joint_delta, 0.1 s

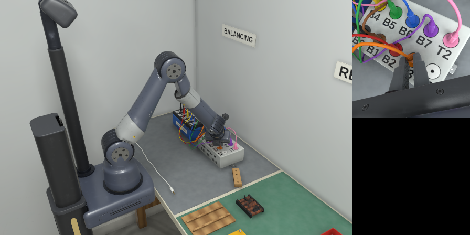R joints 10 43 99 63 31 -107, 560 15 104, 42 39 -82, 68 -73 0, 10. Torso joints 550. Base. Camera -210 -995 966, 41 77 -49, 87 -49 -4

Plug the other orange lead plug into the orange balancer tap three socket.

R497516495503492496490 B500500500
